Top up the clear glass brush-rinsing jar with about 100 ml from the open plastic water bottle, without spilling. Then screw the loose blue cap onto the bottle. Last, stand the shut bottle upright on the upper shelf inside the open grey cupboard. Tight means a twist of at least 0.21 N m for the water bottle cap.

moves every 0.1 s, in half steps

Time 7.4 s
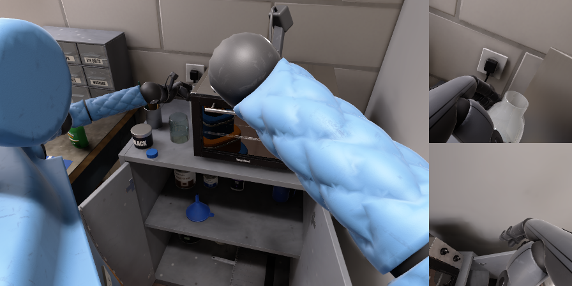C537 R530566347502566575588534467096t517487622i529606624m506607625r482607621e536545250 L479633503581555519523500403055t516494624i526423625m506421625r485425621e379614429

L494440499498500500500
L490434502491502506500
L487430504486502511500
L484422511478502514500
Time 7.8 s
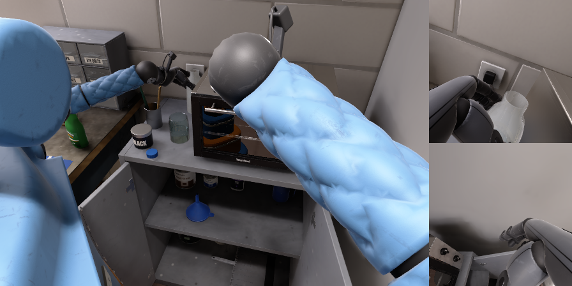C537 R530566346503566575588534467096t517487622i529606624m506607625r482607621e536545250 L476619505578561514523493403055t516494624i526423625m506421625r485425621e378606432

L480420512473502519500
L479424508469500520500
L481434497467500518500
L482450479468496516500
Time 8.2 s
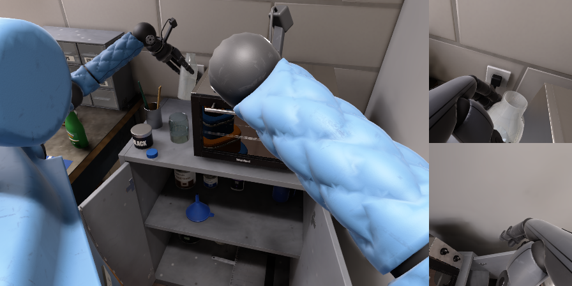C537 R530566347503566575588534467096t517487622i529606624m506607625r482607621e536545250 L472605505569572497525472407055t516494624i526423625m506421625r485425621e388598436

L480468459468490514500
L478490443469486510500e505484503
L479504429469482508500t503472496
L480514422467480508500
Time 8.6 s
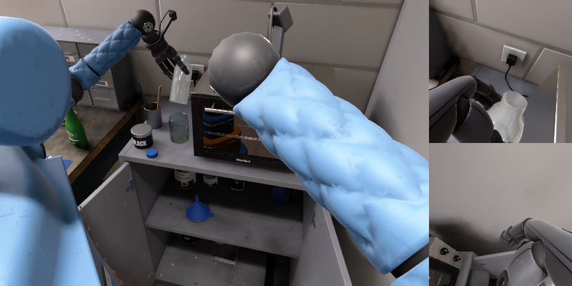C537 R530566346503566575588534467096t517487622i529606624m506607625r482607621e536545250 L467604492564575487538453420055t516493624i526423625m506421625r485425621e390594437

L482516422467480506500
L482524424466482504500
L483532426466482502500e473504495
L485546429465482498500e460502493
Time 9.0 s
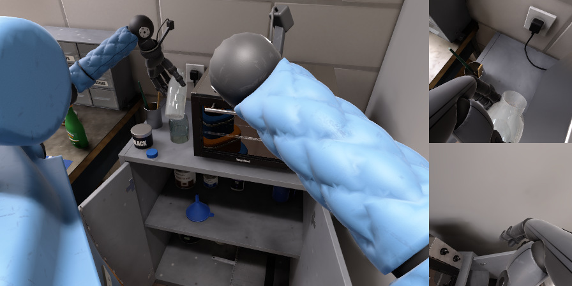C537 R530566347502566575588534467096t517487622i529606624m506607625r482607621e536545250 L464611475565572477549436440055t517493624i526423625m506421625r485425621e385595436

L486556433467482496500e458506491
L490560443469484495500e464510490
L492554453473488495500
L492540467481490495500
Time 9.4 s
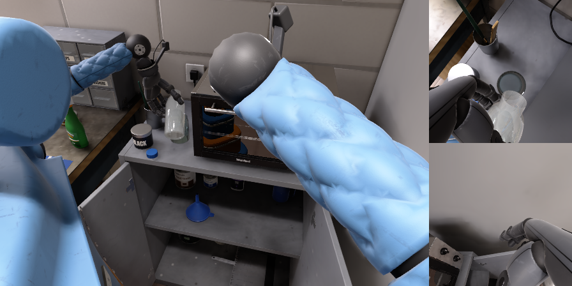C537 R530566347502566575588534467096t517487622i529606624m506607625r482607621e536545250 L462624464571564469552424461055t517493624i526423625m506421625r485425621e376596434

L494522477487494496500
L498508486
L499500494
hold
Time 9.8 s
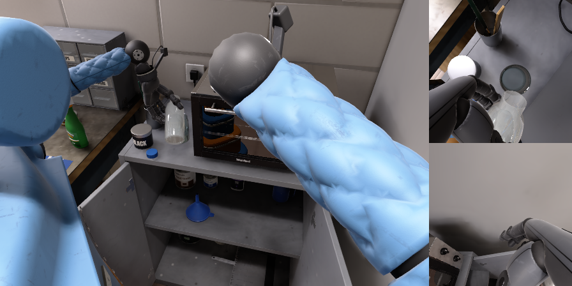C537 R530566346502566575588534467096t517487622i529606624m506607625r482607621e536545250 L462626462572562468552422465055t517493624i526423625m506421625r485425621e373596433

hold
hold
hold
L499496496
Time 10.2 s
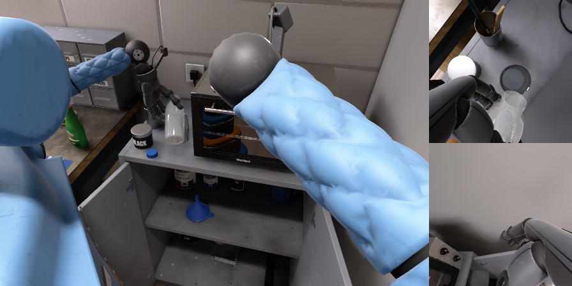C537 R530566346502566575588534467096t517487622i529606624m506607625r482607621e536545250 L462626462572562468552422465055t517493624i526423625m506421625r485425621e373596433

hold
Lt504473497r500503500
L499496496
hold
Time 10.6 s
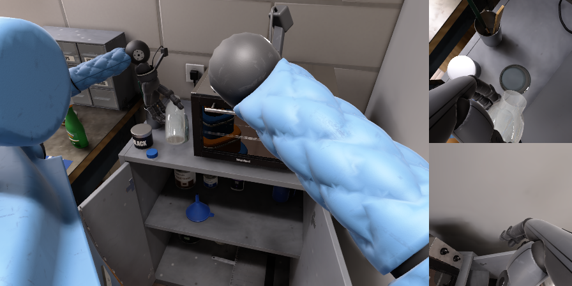C537 R530566346502566575588534467096t517487622i529606624m506607625r482607621e536545250 L462626462572562468552422465055t518493624i526422625m506421625r485425621e373596433

hold
L501500496493504493500
L503506495486506490500
L501512496481504493500
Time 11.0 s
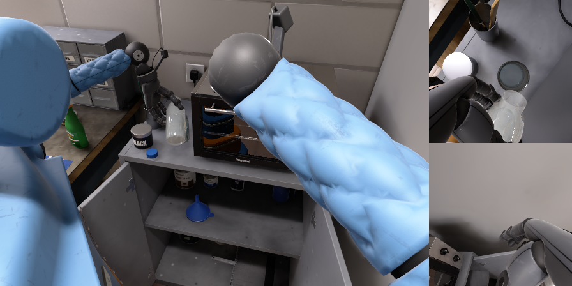C537 R530566346502566575588534467096t517487622i529606624m506607625r482607621e536545250 L463627461574556462547417469055t518493624i526422625m506421625r485425621e373597433

L499512496475502494500
L498510498471500497500
L498510498471500499500t501473497r500504500
L497508496478500500500t501470496i499517497m500511498r500504499
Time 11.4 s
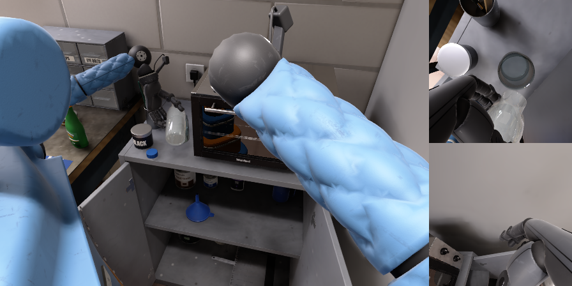C537 R530566347502566575588534467096t517487622i529606624m506607625r482607621e536545250 L463630461574546451545412487055t517493624i526422625m506421625r485425621e378601433

L497504496484500499500
L499498496486500499500
L500494498486500499500
L498494498486500500500
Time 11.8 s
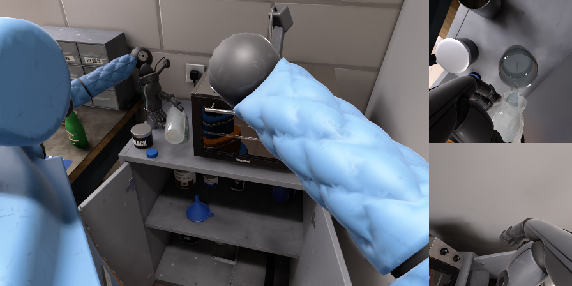C537 R530566346502566575588534467096t517487622i529606624m506607625r482607621e536545250 L463631461575539446545411497055t517493624i526423625m506421625r485425621e381603433

L498494498488500500500
L500494500490500500500
L500496498492500499500
L499496496494500499500
